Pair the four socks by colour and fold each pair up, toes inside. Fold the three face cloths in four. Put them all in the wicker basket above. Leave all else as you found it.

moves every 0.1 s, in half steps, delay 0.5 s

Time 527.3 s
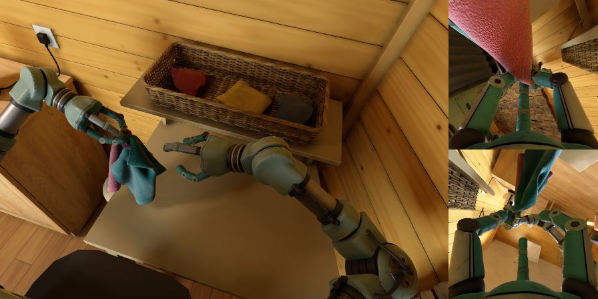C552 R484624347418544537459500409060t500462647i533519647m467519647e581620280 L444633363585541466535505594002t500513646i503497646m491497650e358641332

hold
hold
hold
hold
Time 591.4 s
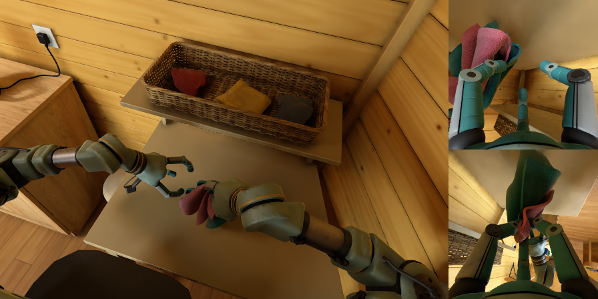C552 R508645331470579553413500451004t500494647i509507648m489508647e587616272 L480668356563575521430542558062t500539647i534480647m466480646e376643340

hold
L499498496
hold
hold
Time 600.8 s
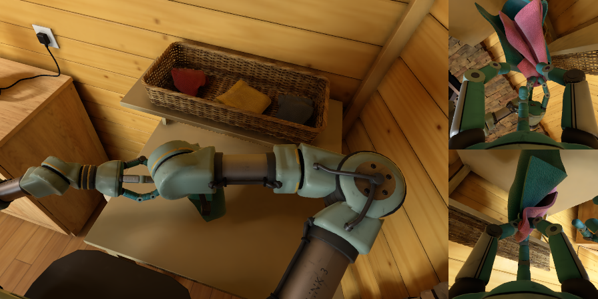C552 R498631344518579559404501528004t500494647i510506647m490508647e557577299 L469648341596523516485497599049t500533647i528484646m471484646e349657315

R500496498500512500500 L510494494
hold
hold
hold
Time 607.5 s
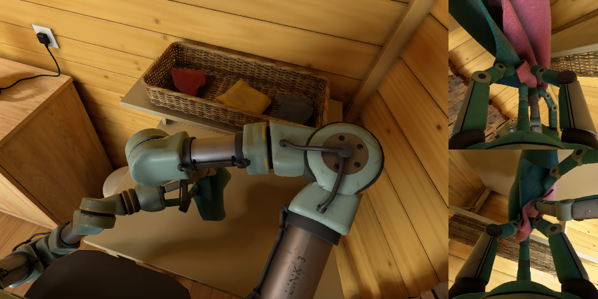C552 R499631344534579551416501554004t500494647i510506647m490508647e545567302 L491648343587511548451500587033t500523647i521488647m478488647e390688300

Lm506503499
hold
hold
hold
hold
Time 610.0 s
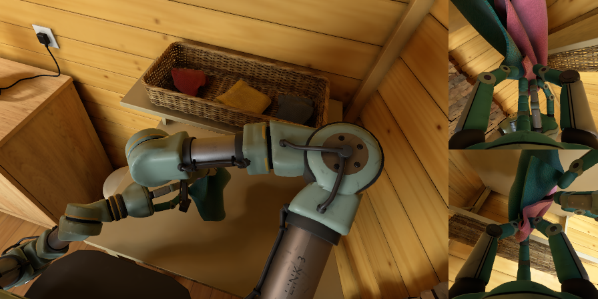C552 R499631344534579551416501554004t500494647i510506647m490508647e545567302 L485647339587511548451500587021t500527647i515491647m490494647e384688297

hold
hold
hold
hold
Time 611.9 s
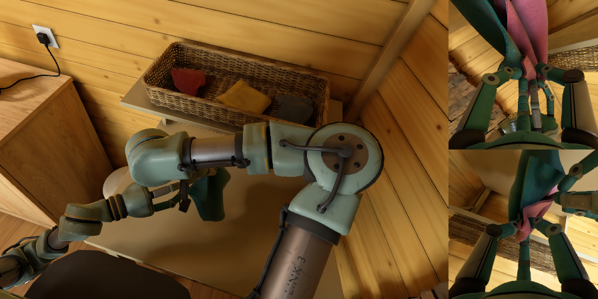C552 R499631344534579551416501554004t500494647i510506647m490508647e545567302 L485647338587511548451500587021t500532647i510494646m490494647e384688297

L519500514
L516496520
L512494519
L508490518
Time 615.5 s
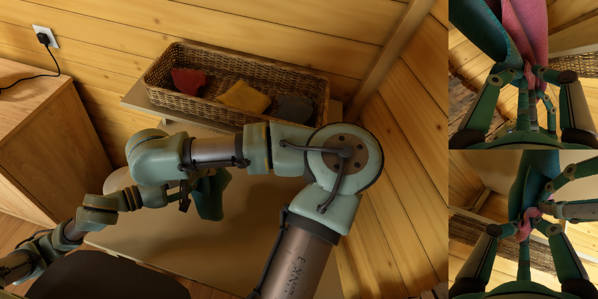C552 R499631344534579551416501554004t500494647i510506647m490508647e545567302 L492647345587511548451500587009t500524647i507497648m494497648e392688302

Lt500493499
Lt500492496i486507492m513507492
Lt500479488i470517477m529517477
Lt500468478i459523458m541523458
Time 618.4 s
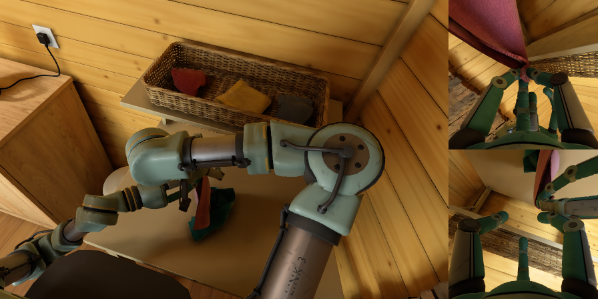C552 R499631344533579551416501554055t500464646i529519646m469518646e545567301 L492647344587510548451500587000t500514647i505498649m496498649e391688302

Ri507500500
hold
hold
hold
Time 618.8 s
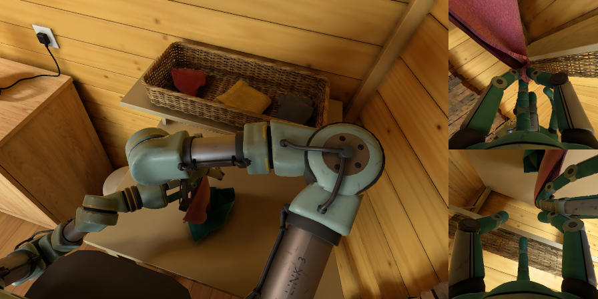C552 R499631344533579551416500554056t500464646i530518647m469518646e545567301 L492647344587510549451500587000t500514647i505498649m496498649e391688301

hold
Ri507500501
hold
hold
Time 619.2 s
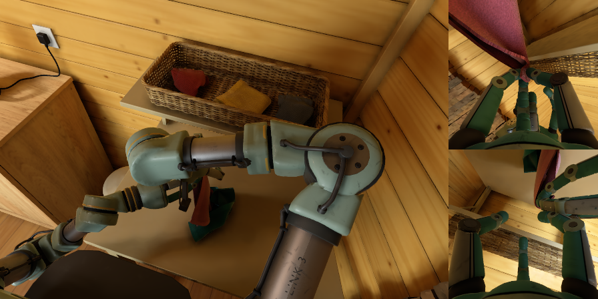C552 R499631344534579551416500554056t500464646i531518647m469518646e545567301 L492647344587510549451500587000t500514647i505498649m496498649e391688301

R501498494 L498496500
R504492493 L496498499
R511484488i507499500 L490498498
R518476483e522496484 L484500499
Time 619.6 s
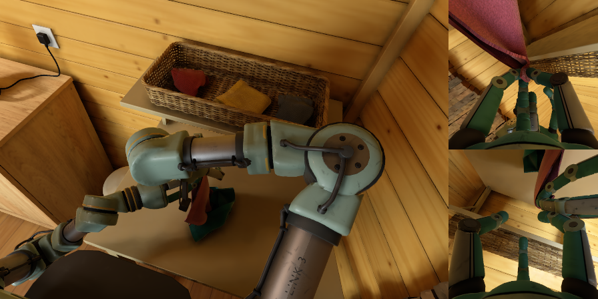C552 R499631344534579551416500554056t500464646i531518647m469518646e545567301 L492647344587510549451500587000t500514647i505498649m496498649e391688301

R522468482i504499500e527492479 L478502497
R523464480i497500500 L476504497t500469478i460523457m540523457
R522464482i494501499 L476500499t500474484i465520467m535520467
R520470482 L475498501500502502500t500479488i471516476m529516476
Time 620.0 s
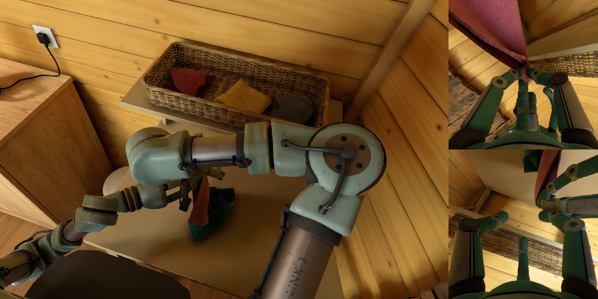C552 R499630344534579551416500554057t500464646i533519647m469518646e546566301 L492647344587510549451500587000t500514647i505498649m496498649e391688301

R516478485i497500500 L474492505501504504500t500482490i474514480m526514480
R511488488500498500500 L472490506500506508500
R506496489502492500500 L470486508500510510500
R506500491502486498500 L467484509497512514500
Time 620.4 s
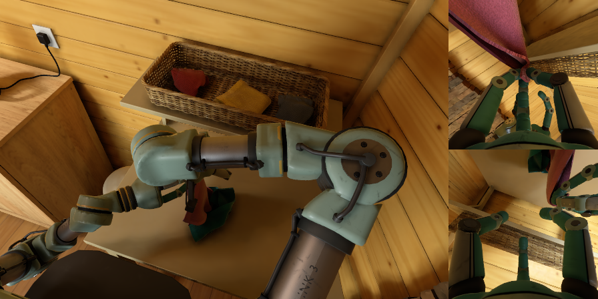C552 R503626342533579551416501554059t500464646i536518647m469518646e549564298 L489648344587511549451500587000t500514647i505498649m495498649e387687301

R504506489504480499500 L467478511498516518500e443434565
R504510489504474499500 L467476511498518520500e442422571
R506512489504468499500 L466472513497520522500
R506512491505464497500 L468472514497520522500
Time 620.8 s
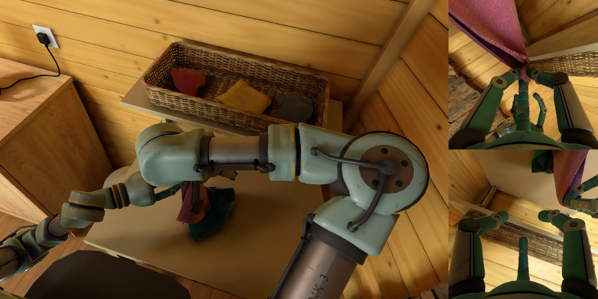C552 R505623339533579552415501553056t500464646i532518647m469518646e552562294 L484647345588513547453499588001t500514647i505498649m495498649e382685304

R506514491505460497500 L468470514497522524500t500482491
R506516491507456497500e560586486 L468470514496524526500
R506518491507454497500e565598481 L468470514496524526500
R506520491507452497500 L470468514496524526500
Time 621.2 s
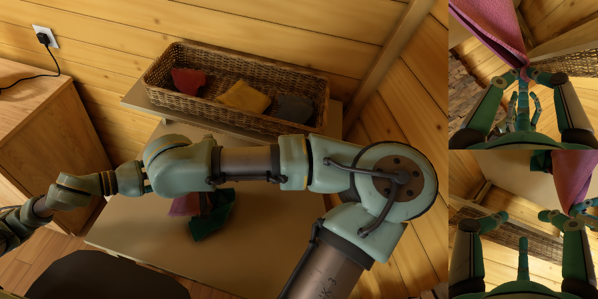C552 R506624338527578557410500543056t500464646i532518647m469518646e557565293 L479644347590522538461496592001t500514647i505498649m495498649e372675314

R506522493507454497500 L473470513497522524500
R506522493507454497500 L475470511497522524500
R506522493507456497500 L478472508497520522500
R505522495507456497500 L480472506498520520500
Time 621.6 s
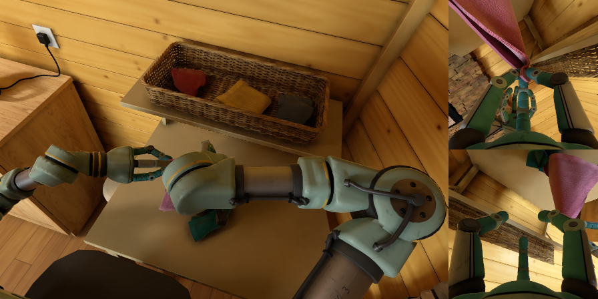C552 R506627338514576564402501521056t500464646i532518647m469518646e565575291 L474640350590535527474493596001t500514647i505498649m495498649e363658325

R503522495506460499500 L485476505498518518500
R503524497506462499500 L489478504498516518500
R501526496508466502500 L493482503501514516500
R498530498509468504500 L494482501501512515500
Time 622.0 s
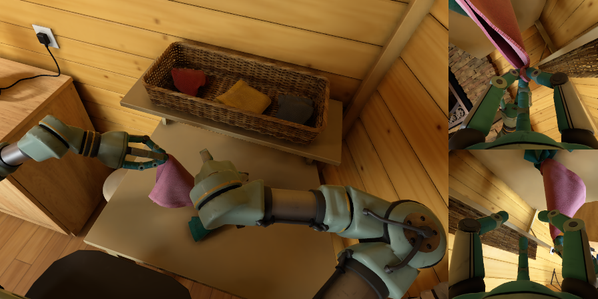C552 R507631337498573568400502494056t500464646i532518647m469518646e575591287 L469636352587548515487492599001t500514647i505498649m495498649e358643331

R496534499509468506500 L496482499503512515500
R492540500509468506500 L496482499503510513500
R490546500509468506500 L496482499503510513500
R487550501511468506500 L496484499503510513500
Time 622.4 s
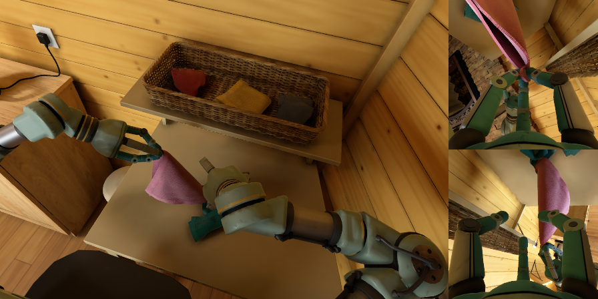C552 R507635337483571568404503472056t500464646i532518647m469518646e583604279 L466633353582557506498493600001t500514647i505498649m495498649e358634335

R484554501510468508500 L496482499503512513500
R483554502510468508500 L496484499501512513500
R481556502509468508500 L496484499501510513500
R481554502509470506500 L496484499501508513500
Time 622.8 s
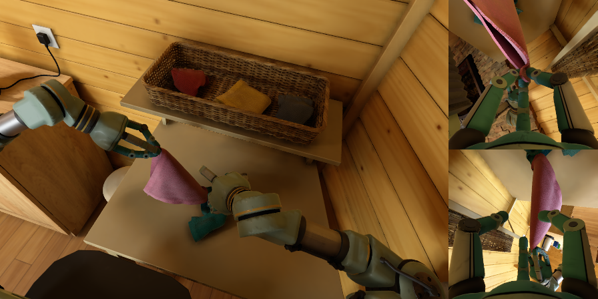C552 R506641337468567567411502455056t500464646i532518647m469518646e587616272 L465631353577563501505491599001t500514647i505497649m495498649e360628339

R481554502509472506500 L496486499504508511500
R481552502509474506500 L496486499502508511500
R481548502507476506500e490540490 L498488500502508509500
R481544502507478504500 L498488500502506509500
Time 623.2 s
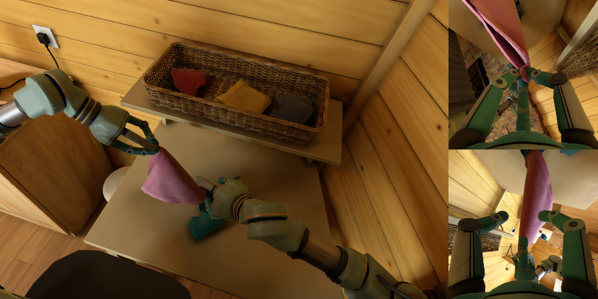C552 R503650337453562563420501440056t500464646i532518647m469518646e588627264 L465628353573569497513491599001t500514647i505497649m495498649e362623341

R483538502505480503500 L498490500503506507500
R485532501505484503500 L498490500501504506500
R488524499503488503500 L498492498501504504500
R490518498502492502500
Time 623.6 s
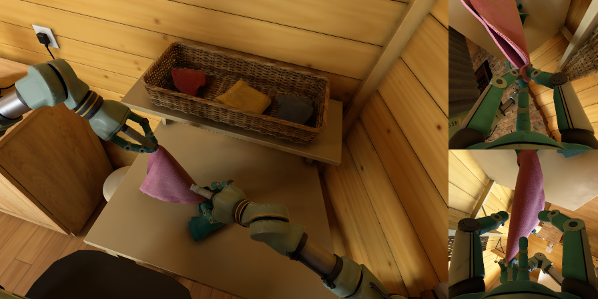C552 R499659338441557557431502428056t500464646i532518647m469518646e588634260 L464627353568573495518491598001t500514647i505497649m494498649e364618343

R494510499502494500500
L498496498
hold
R498496498500500500500
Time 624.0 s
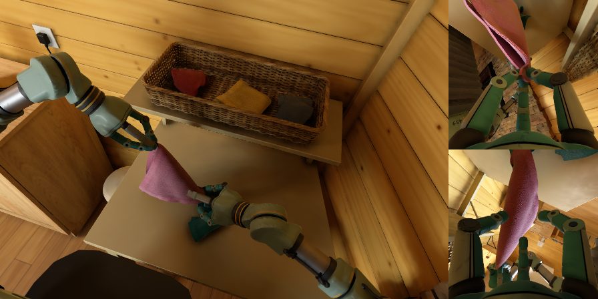C552 R497666338434554552439503421056t500464646i532518647m469518646e586639259 L464625353564576493521491597001t500514647i505497649m494498649e366615344

hold
hold
hold
hold
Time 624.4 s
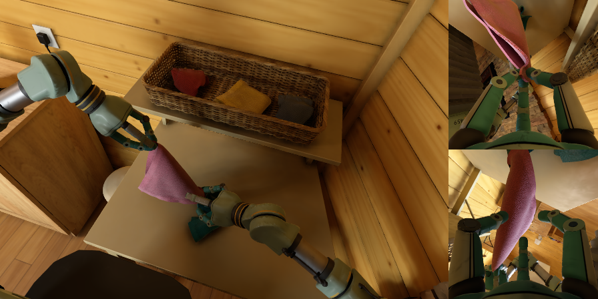C552 R496668338432553550442503419056t500464646i532518647m469518646e586641259 L464625353564577493522491597001t500514647i505497649m494498649e367614344

hold
R498498500
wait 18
R498494498t500501500i498499500m501499500 L496494499498498502500
R496492499t500503500i495497499m504497499 L496490499498494502500
R496486499502500502500t500514496i482490493m517490494 L494482501493488503500
R494482501t500503500i495498499m504498500 L492476500491482502500
R493476503503502505500t500498501i504502502m497502502 L490468500487474503500
R493472505505502505500 L487464501487470505500
R493470505505502505500 L487460501484464507500
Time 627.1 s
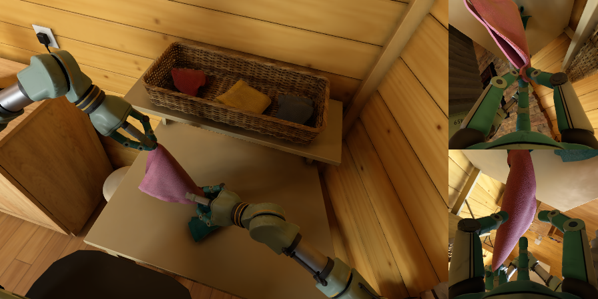C552 R496668339432553550442503419056t500464646i531518647m469518646e586641260 L464625353564577493522491597001t500514647i505497649m494498649e367614344

R493468505505502505500i502501500 L487458503482462506500
R492466507505502505500 L489458504480460506500
R492464507505502505500 L489460504480460506500
R492464507505502507500 L491464502480460506500
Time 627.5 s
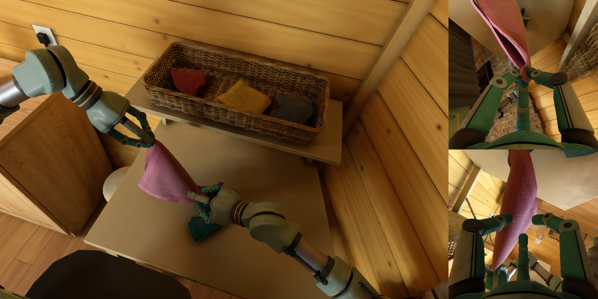C552 R495665339432552551442503419041t500470646i523514645m476514646e586640260 L463622354563577495513496599001t500514647i505497649m495497649e366610344

R490464506505502507500 L491468502482462506500
R490466506505502507500 L495474503483464504500
R490468506505502505500 L495478503485466503500m526515480
R493472505 L498482502485466501500
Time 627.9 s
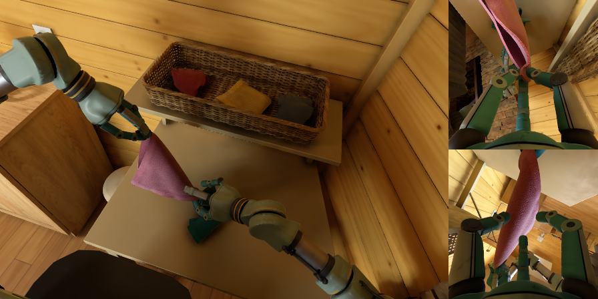C552 R494660340431549553441503420049t500467646i529516647m472516647e585640261 L461616355561579500492506600001t500514647i505498649m495497649e364602343

R493476503503502503500 L497484503485464501500
R496480501 L497486503484462501500
R496486501502500502500 L499486504484460501500
R498490500502500502500 L499488504484460499500
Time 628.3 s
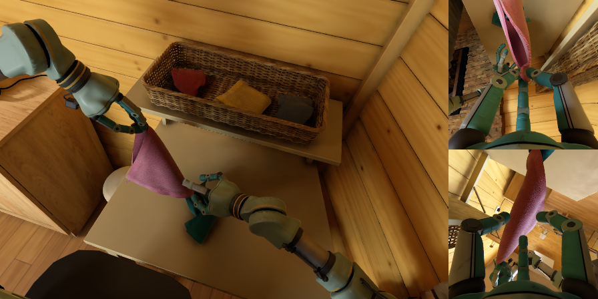C552 R493655342429545555440503420050t500467646i529516647m472516647e585639262 L459611356557582505470516594001t500514647i505498649m495497649e364595342

L499488504484460499500
L499488506482460498500
L499486506482458500500
L501488506482458500500
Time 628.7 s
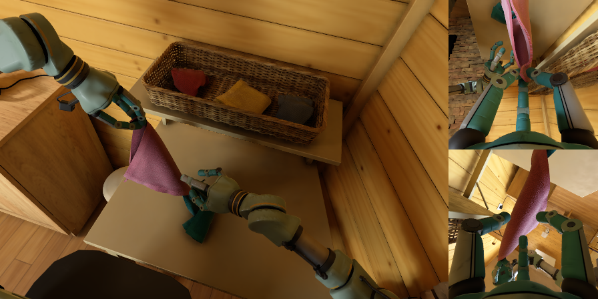C552 R492651343429542557439503421050t500467646i529516647m472516647e585639263 L459609357556583509452523584001t500514647i505498649m495497649e364590342

L501488506482458500500
L501488506484458501500
L499488506484458501500
L499488506484458499500
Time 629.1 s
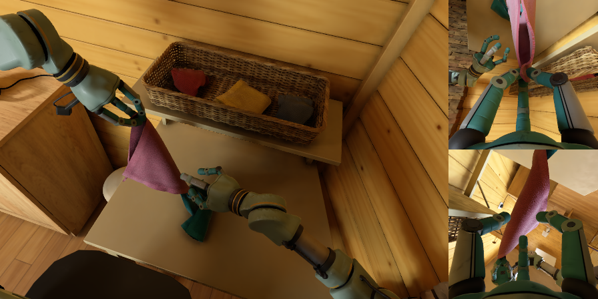C552 R492650343429541557439503421050t500467646i529516647m472516647e585638263 L459607358553583513434531568001t500514647i506498649m495497649e364586341

L499490506484460499500
R498498498 L501492506484462499500
L501490506484464499500
L501492506485466501500
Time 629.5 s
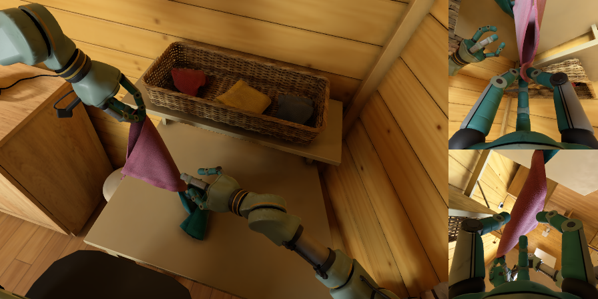C552 R492650343429541557439503421050t500467646i529516647m472516647e585639263 L459606360550585517420538547001t500514647i506498649m496498649e365581340

L499490506486466499500
L499492504488468499500
L499492504488472499500
L500494502490476500500
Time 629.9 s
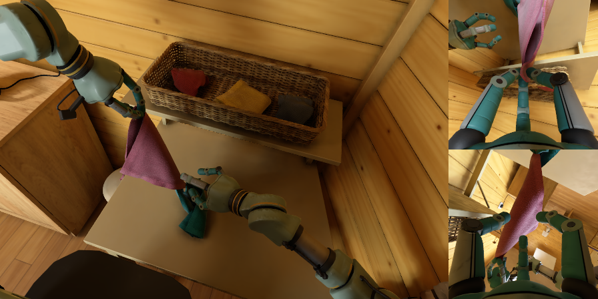C552 R492650343429541557439503421050t500467646i529516647m472516647e585639263 L459604361546587520412541523001t500514647i506498649m496498649e367576339

L499494504492478500500
L500494502492482500500
L500494502494484501500
hold
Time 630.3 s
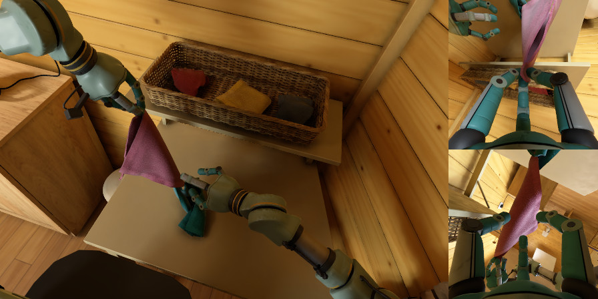C552 R492650343429541557439503421050t500467646i529516647m472516647e585639263 L459603363542588521410543502001t500514647i506499649m496498649e368572338

L500496500498492500500
hold
hold
hold
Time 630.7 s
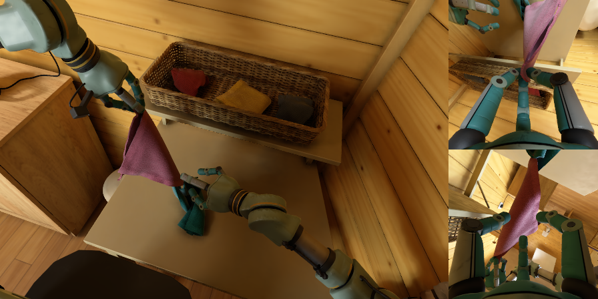C552 R492650343429541557439503421050t500467646i529516647m472516647e585639263 L459603364539589521410542488000t500514647i506499649m496498649e370570337

hold
hold
hold
hold
